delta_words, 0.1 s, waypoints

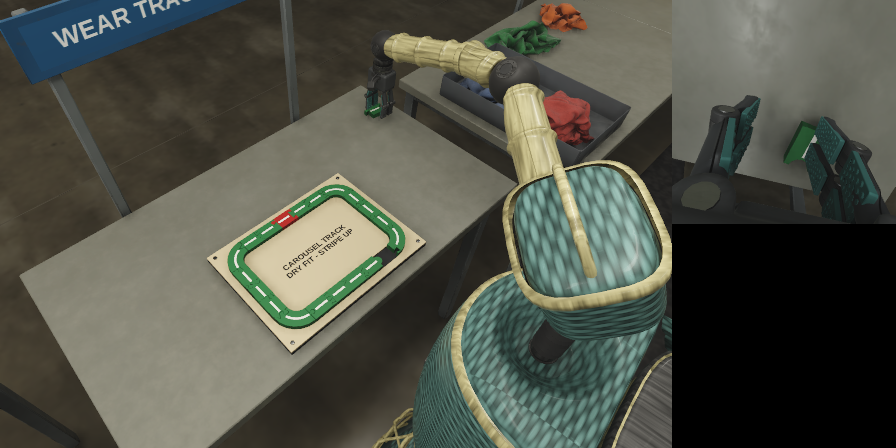R 151 1024 1352, 0 100 -2, -66 1 75, 59. Base. Camera 1090, 0 78 63, 100 0 0

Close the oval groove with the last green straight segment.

R left 4 down 8 away 46 tipaway 1 cw 5 B500500499
